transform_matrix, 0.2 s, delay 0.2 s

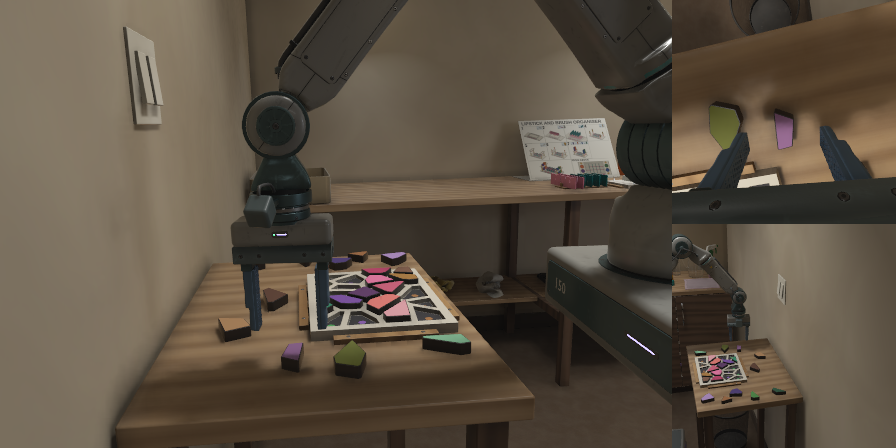R 557 80 63, -1 0 -100, 100 -5 -1, 68. Base. Camera 494 641 288, 1 -98 -20, -100 0 -3
matrix: 0.049 0.999 -0.009 0.557 0.999 -0.049 0.000 0.080 0.000 -0.009 -1.000 0.063; gripper: 0.068
base: 0.000 0.000 0.000

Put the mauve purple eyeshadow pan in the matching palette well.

matrix: 0.048 0.999 -0.008 0.557 0.999 -0.048 0.001 0.080 0.000 -0.008 -1.000 0.047; gripper: 0.033
